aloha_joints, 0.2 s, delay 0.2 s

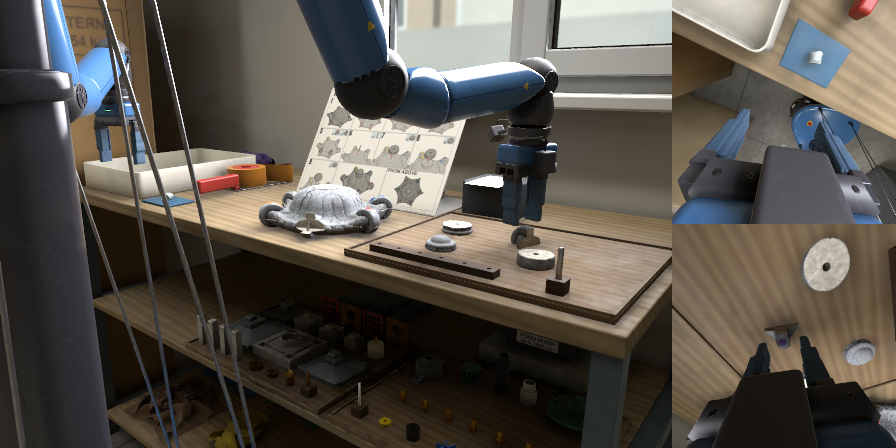R joints 32 19 77 0 -96 91, 483 -464 61, 0 0 -100, -84 54 0, 44. L joints 29 10 101 0 -111 -29, 438 414 120, 0 0 -100, 0 -100 0, 94. Torso joints 734. Base. Camera -498 -594 296, 87 43 -25, 44 -90 -1
[0.506, 0.173, 1.757, 0.001, -1.929, -0.504, 1.00, 0.554, 0.335, 1.342, 0.001, -1.677, 1.582, 0.47, 0.734, 0.000, 0.000, 0.000]

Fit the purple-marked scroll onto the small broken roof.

[0.506, 0.173, 1.758, 0.001, -1.929, -0.504, 1.00, 0.557, 0.336, 1.307, 0.002, -1.645, 1.579, 0.36, 0.734, 0.000, 0.000, 0.000]
